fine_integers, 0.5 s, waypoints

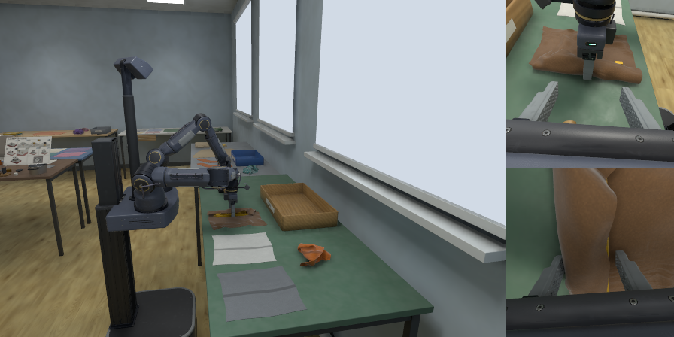R 474 -12 18, 0 0 -100, 2 -100 0, 65. L 469 143 125, 2 -87 -50, -100 -2 0, 79. Base. Camera 312 -1622 688, 17 95 -25, 99 -17 0
47408,-1171,1841,31369,352,-31,6467,46885,14283,12541,16056,-15670,9201,7890,0,0,0

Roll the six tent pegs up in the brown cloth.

47552,-983,5942,31472,348,-24,7876,46880,14209,12551,16059,-15676,9199,7890,15,34,-9
